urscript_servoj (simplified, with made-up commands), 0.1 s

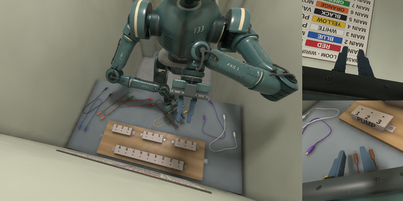R joints 45 26 -95 111 -3 -48 -118, 378 75 55, 54 61 -59, 75 -66 0, 32. L joints 96 24 -69 114 47 -104 76, 511 58 450, 82 0 -57, 0 100 1, 22. Torso joints 454. Base. Camera 676 18 906, -41 -16 -90, -24 97 -6
right: servoj([0.7890, 0.4559, -1.6598, 1.9451, -0.0570, -0.8385, -2.0537])
right: rq_move(180)
left: servoj([1.6703, 0.4234, -1.1994, 1.9972, 0.8258, -1.8114, 1.3180])
left: rq_move(203)
set_torso([0.454])
set_base([0.000, 0.000, 0.0000])

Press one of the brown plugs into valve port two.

right: servoj([0.7892, 0.4592, -1.6604, 1.9468, -0.0580, -0.8375, -2.0540])
set_base([0.000, 0.000, 0.0001])
